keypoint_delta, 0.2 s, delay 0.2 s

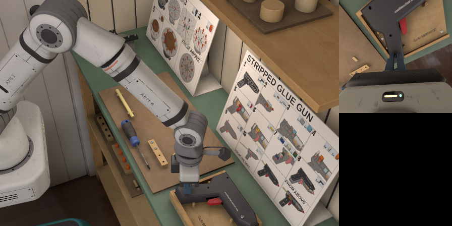R 49 960 712, 0 100 0, 0 0 -100, 8. Base. Camera 1035, 0 69 72, 100 0 0

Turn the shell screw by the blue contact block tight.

R500500500499500515501500485
